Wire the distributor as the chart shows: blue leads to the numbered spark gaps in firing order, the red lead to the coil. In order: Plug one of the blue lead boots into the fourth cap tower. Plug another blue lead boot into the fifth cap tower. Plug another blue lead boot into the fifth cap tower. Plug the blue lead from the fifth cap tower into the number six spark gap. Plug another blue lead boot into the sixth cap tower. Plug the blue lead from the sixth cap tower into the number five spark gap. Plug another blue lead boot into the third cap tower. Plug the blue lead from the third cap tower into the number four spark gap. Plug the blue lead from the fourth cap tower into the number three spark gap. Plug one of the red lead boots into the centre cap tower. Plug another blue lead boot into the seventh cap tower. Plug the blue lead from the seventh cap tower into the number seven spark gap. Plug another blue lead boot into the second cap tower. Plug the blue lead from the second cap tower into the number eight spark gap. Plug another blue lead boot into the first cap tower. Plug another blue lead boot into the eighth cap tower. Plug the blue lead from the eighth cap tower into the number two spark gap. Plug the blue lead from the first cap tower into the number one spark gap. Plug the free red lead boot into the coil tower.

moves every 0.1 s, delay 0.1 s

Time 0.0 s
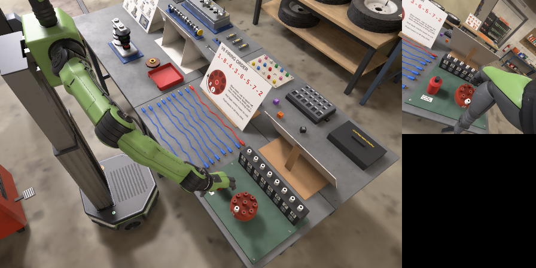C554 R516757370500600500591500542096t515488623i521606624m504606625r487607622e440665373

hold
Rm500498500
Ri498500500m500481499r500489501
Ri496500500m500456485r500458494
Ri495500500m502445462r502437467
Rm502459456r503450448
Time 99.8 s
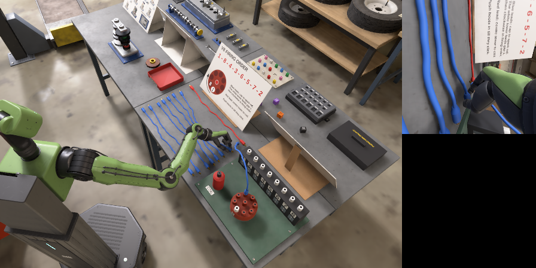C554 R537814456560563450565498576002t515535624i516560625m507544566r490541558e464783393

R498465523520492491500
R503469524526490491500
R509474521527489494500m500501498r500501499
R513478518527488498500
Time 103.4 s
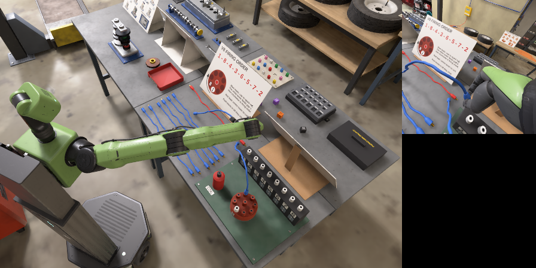C554 R555766438480597514567504574002t515535624i516560625m507545562r490543556e479719398

B538497422
B536497425
B534498430
B530498438
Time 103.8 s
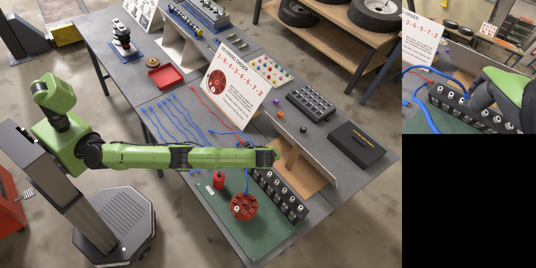C554 R567766404483597518582504557002t515535624i516560625m507545562r490543556e485719382

B526498447
R499499501 B521499456
B515499469
R500500502 B509499480
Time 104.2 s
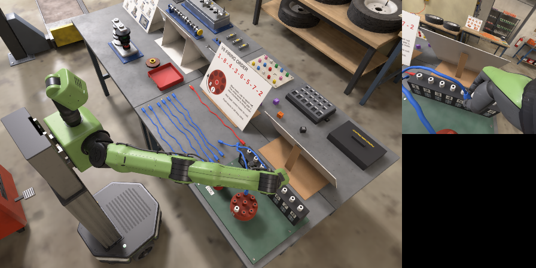C554 R572766380486597520590504544002t515535624i516560625m507545562r490543556e486719369

R499499502
R499499502
hold
hold
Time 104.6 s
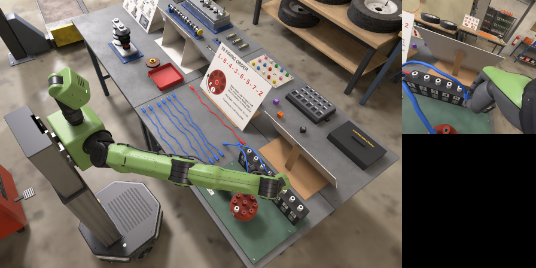C554 R572766378486597520590504543002t515535624i516560625m507545562r490543556e486719368

hold
B500500500
hold
hold
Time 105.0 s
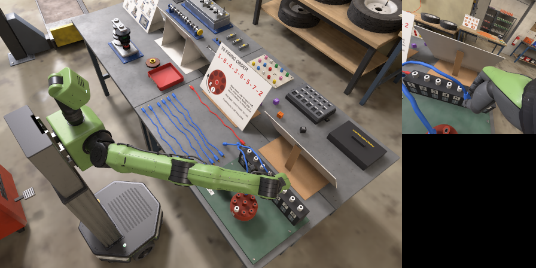C554 R572766378486597520590504543002t515535624i516560625m507545562r490543556e486719368

hold
hold
hold
hold
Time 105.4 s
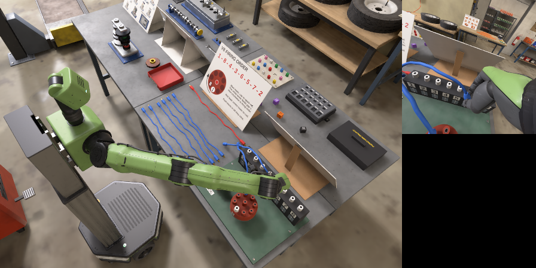C554 R572766378486597520590504543002t515535624i516560625m507545562r490543556e486719368

R490505491498495503500
R479509483499490506500
R470509484507491507500
R468505491517495508500
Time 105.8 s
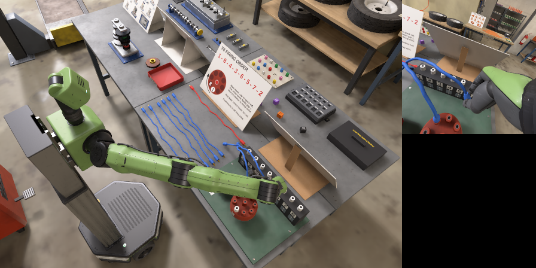C554 R566769374480596518586508550002t515535624i516560625m507545562r490543556e486720367

R475505496523504507500
R486507498525513506500
R494512500525517507500
R497516502522516507500
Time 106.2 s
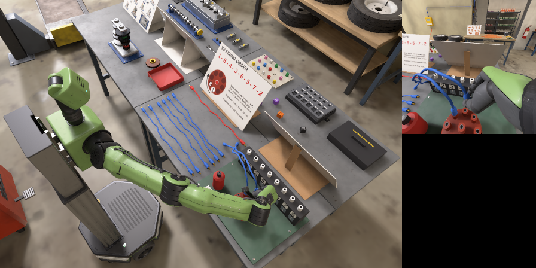C554 R558771373475583550590501544002t516535624i516560625m507545562r490543556e480723353

R498522502514511505500
R499525501506507502500
R500518501
hold
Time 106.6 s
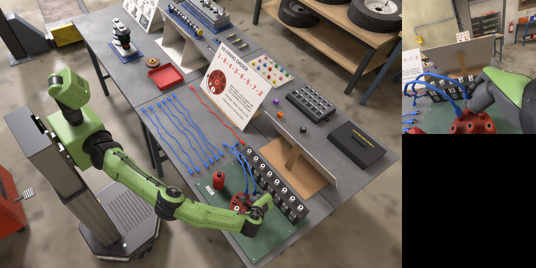C554 R557780375479571567595500530002t516535624i516560625m507545562r490543556e475731344

hold
hold
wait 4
R499501500
R499502500
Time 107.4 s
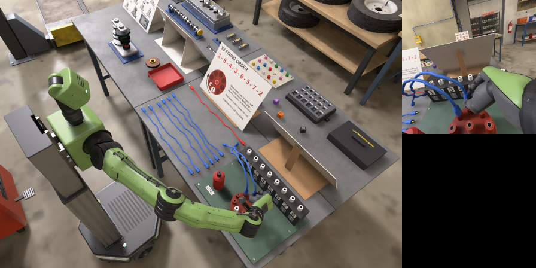C554 R557780375479572567595500530002t516535624i516560625m507545562r490543556e475731344

R499503500
R499503500
R499504501
R499504501500501500500
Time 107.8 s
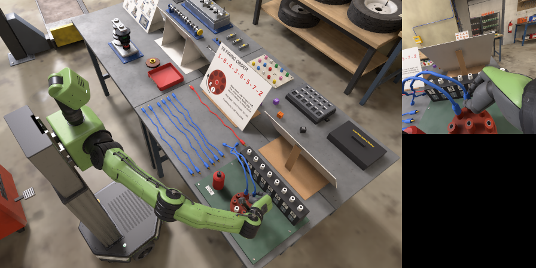C554 R557781374479572567595500530002t515535624i516560625m507545562r490543556e475732343

R500504501
R500504500
R499503500
R498502500
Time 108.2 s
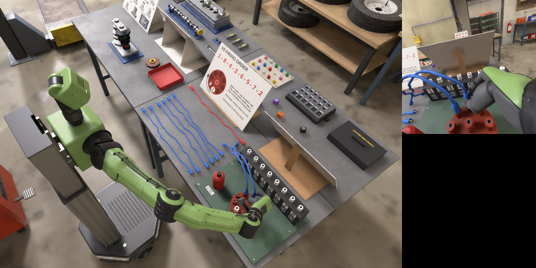C554 R557783374480572567596500529002t516535624i516560625m507545562r490543556e475733343

R498502500
hold
hold
hold
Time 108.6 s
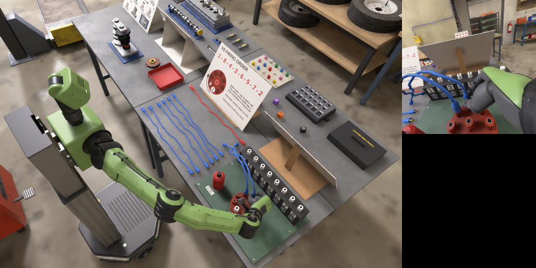C554 R557784375480571567596499530002t516535624i516560625m507545562r490543556e474733343

R498502499
R498503499
R498504499
R498504500
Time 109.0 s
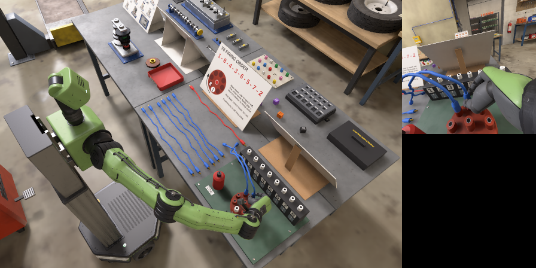C554 R557784374480571567596499530002t516536623i516560625m507545562r490543556e474733343

R498505500
R498506499
hold
Rt506536480
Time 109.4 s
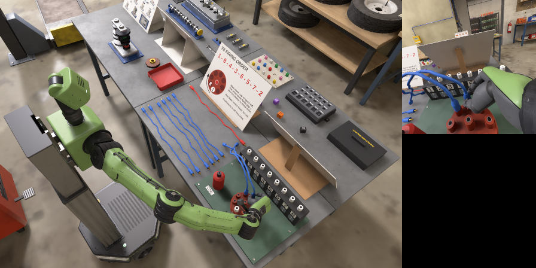C554 R556785374480571567596499530002t515536623i516561625m507545562r490543556e474734343

hold
hold
R498505499
R498508499
R497510499
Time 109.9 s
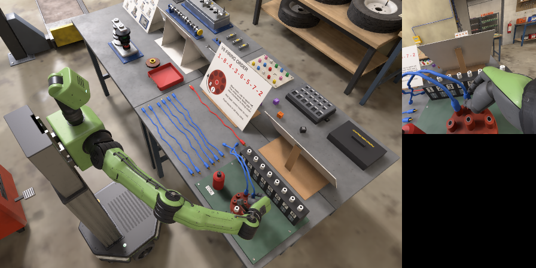C554 R556785374480572567596499529002t516536623i516561625m507545562r490543556e474734342

R497512499
R497513499t505535481i508460476
R496514498500500502500t504536480i507459477
R496512498
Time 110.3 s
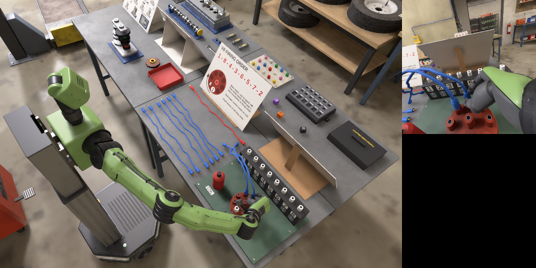C554 R556786374481572567596498529001t516538623i516563625m507545562r490543556e474734342

R496511498
hold
R497511499
hold
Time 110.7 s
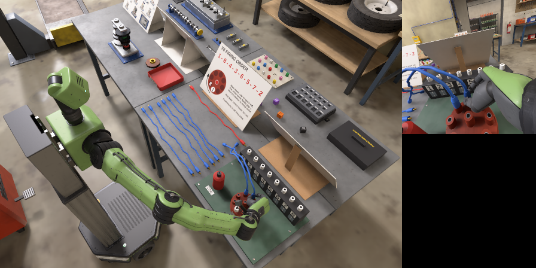C554 R556787374481572567596498529000t517540622i517565626m507545562r490543556e474735342

hold
R501506499500500501500t501518492i502476491
R504502499500501500500t500499500i500499500
R504502499500502501500t500499500i501502500
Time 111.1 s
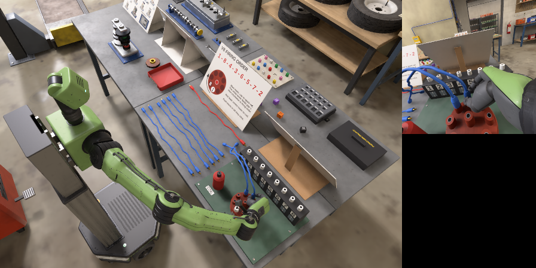C554 R556787374481572567596498529000t517540622i516565625m507545562r490543556e474735342

R504502499500502501500t500499499i501504500
Rt499499499i500505500
R502497499500501500500i500503500
R504486492i500499500
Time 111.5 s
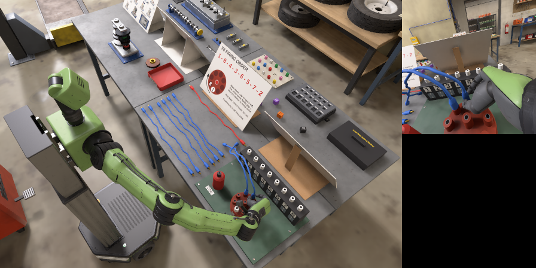C554 R557787374482571568596498527008t517534623i517568625m507545562r490543556e474735342

R507473484500501499500
R512460481500502494500
R517452487500502487500t499495501m500499505r500498504
R520453507500499478500t499493502i499500500m500498507r500497506
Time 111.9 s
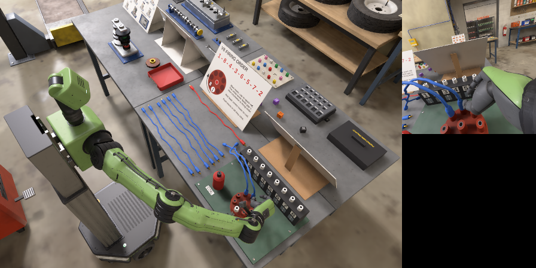C554 R561774368488572568597493524006t517535622i517567625m507545562r490543556e474731343

R519459530500495471500t499493502i499501500m500499508r500497507
R514467548501493468500t499495501i499501500m500500506r500499506
R507473558502493469500t499496500i499502500m500500502
R500478564502494470500m499500502
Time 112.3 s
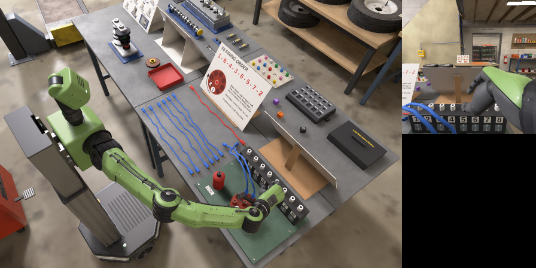C554 R569760378509572568587460530013t515527624i516568625m507544571r490540563e473729341

R493480566502496471500m499500502r500500501
R488483566502498473500r500500501
R483485566503501475500m500500502
R479490566505504477500
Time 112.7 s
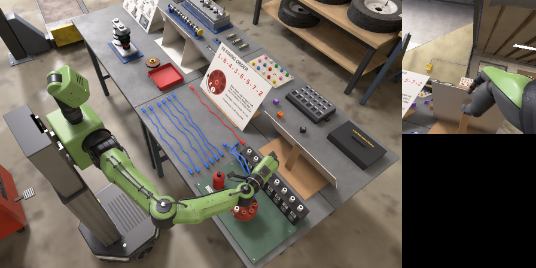C554 R568750404533562571562429534016t515525624i515569625m506544573r490540566e470736338

R475491564506507479500
R472495560507511484500i500499500
R470499557508514489500
R473499548506516494500
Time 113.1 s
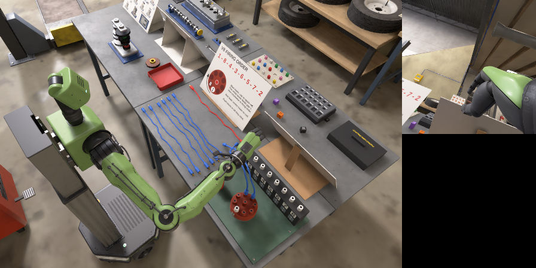C554 R559746430556545570542412523017t515525624i515570625m506543574r490540566e471759341

R477501540503517499500
R484502527500515503500
R490503517499512505500
R496502507498507504500
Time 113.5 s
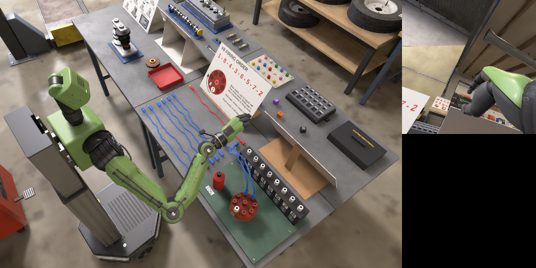C554 R550746447572539557542410509016t515525624i515569626m506543574r490540566e472787362

hold
R500500500
R500500500500500500500
hold
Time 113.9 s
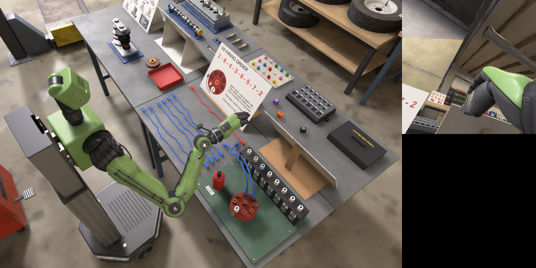C554 R549746448574542552546411507016t515525624i515569626m506543574r490540566e472791368

hold
hold
B500500497
B500500484
B500500468
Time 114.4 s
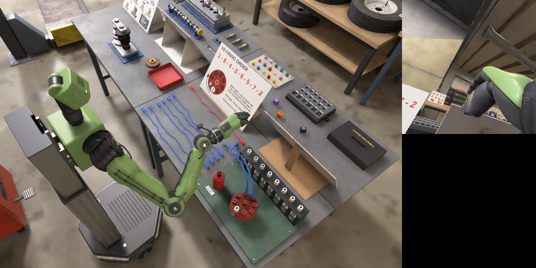C554 R549746448574542552546411507016t515525624i515569626m506543574r490540566e472791368

R500500498 B500500459
B500500464
B500500480
R500500502
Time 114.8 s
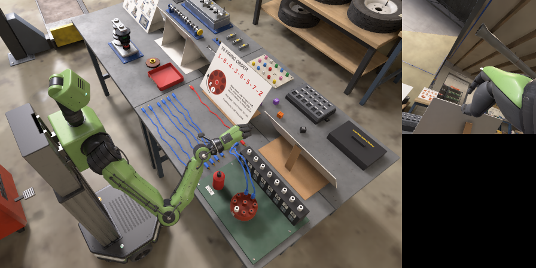C554 R551746428579542544546411502016t515525624i515569626m506543574r490540566e466790357

R500500503
hold
hold
hold
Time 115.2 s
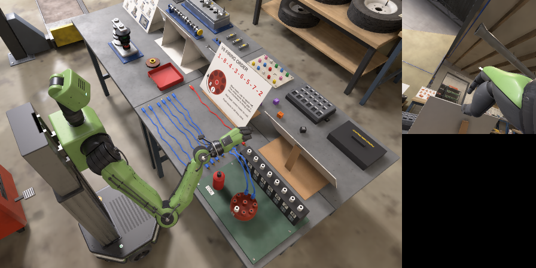C554 R551746429579542544546411502016t515525624i515569626m506543574r490540566e466791357

R498506504498504504500
R497513509497507509500
R494526518495509515500
R491536523492507520500
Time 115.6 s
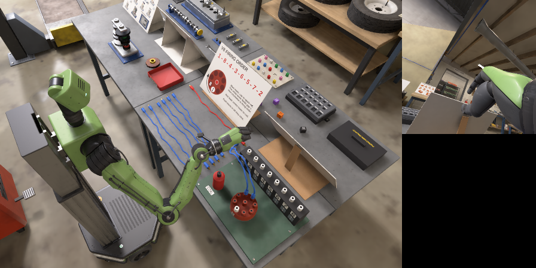C554 R550750431578550537554416501016t515525624i515569626m506543574r490540566e467797369

R487544528490504524500
R484547531490501525500
R482548532489498525500
R481547532489496525500
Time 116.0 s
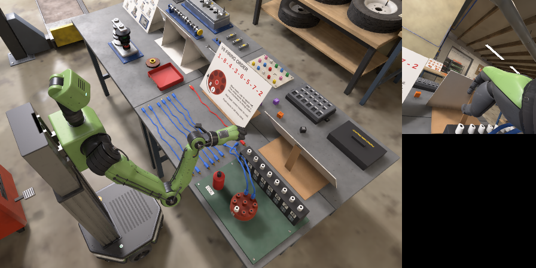C554 R545767440561574526576435507016t515525624i515569626m506543574r490540566e465803387

R480547531488494524500
R479548529488492523500
R481547525489492521500
R484543520492493517500
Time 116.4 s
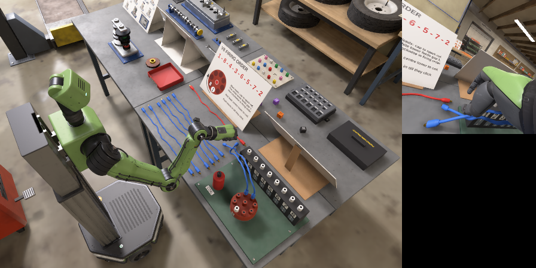C554 R536788452530594515592467523016t515525624i515569626m506543574r490540566e462805405

R491537512496496510500
R498531505
R501517501
hold
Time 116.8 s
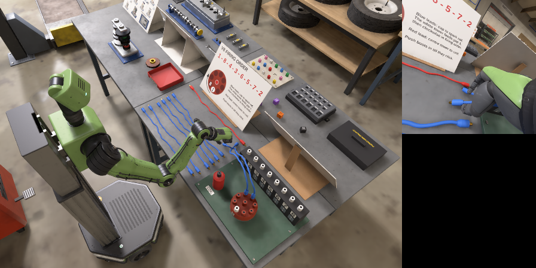C554 R531805457514599509594484530016t515525624i515569626m506543574r490540566e457808409

R500500501
hold
R500500500
hold
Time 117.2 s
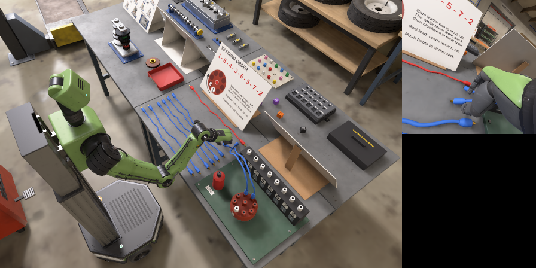C554 R531806458514599510594484530016t515525624i515569626m506543574r490540566e457808409

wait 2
R502505502498499501500
R504511505496497502500
R504516507495495503500
R503518507494495504500
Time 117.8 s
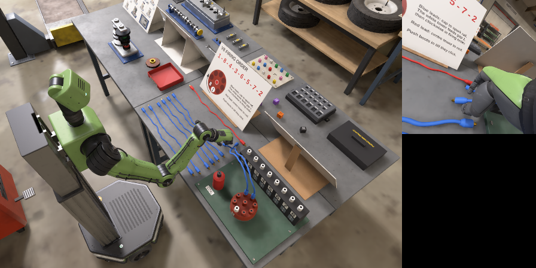C554 R532809459512599507593487534016t515525624i515569626m506543574r490540566e457808410

R501516506495495504500
R500513505496496503500
hold
hold
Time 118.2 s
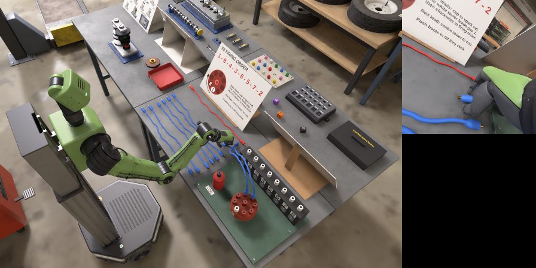C554 R532815461506600500591494540016t515525624i515569626m506543574r490540566e457807413

R500500500
Rt500502500i500497499
Rt501508499i501491498m500500498r500500498
Rt500503499i500496499m500500499r499500500
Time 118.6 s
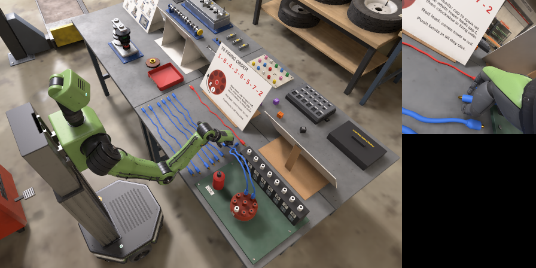C554 R532815461507600500591494540014t515526624i515567625m506543574r490540566e457807413

Rt501515496i502485496m500500498r500500498
Rt499501501i499500501m500500501r500500501
Rt500496501i499504501
Rt502512496i502489496m500501500r500500499
